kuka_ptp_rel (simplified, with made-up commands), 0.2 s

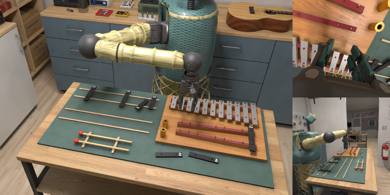R joints 106 39 85 117 103 89 -89, 621 -56 120, 1 0 -100, -23 -97 -1, 48. Torso joints 505. Base. Camera 1680 -252 977, -79 0 -61, -1 100 1

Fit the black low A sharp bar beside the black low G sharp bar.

PTP_REL {A1 0.70, A2 6.66, A3 -0.02, A4 5.43, A5 0.13, A6 0.73, A7 -0.64}
GRIP(49.9)
